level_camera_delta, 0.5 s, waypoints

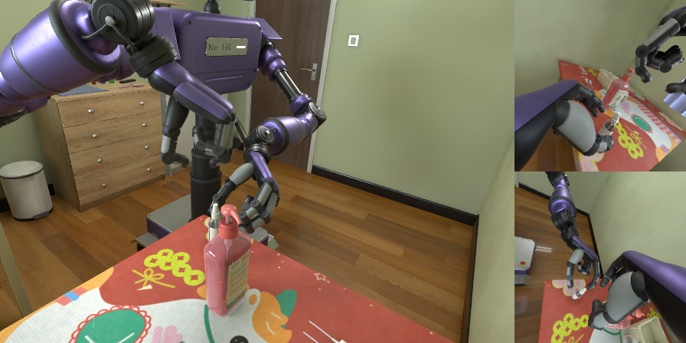R -121 298 652, -7 100 -5, 96 8 28, 25, tips 28 46 196, 29 118 198, 11 76 129, -17 70 115, -37 68 104. L -56 468 707, -61 48 -63, -72 2 70, 74, tips 26 -32 218, 41 -132 219, 11 -133 219, -17 -70 115, -37 -68 104. Camera 553, 2 42 91, 100 -6 0

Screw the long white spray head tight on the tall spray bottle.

R500500500500498500499t500500500i500500500m500500500r500500499l500500500 L530478530501502502501t500500500i500500500m500500500r500500500l500500499
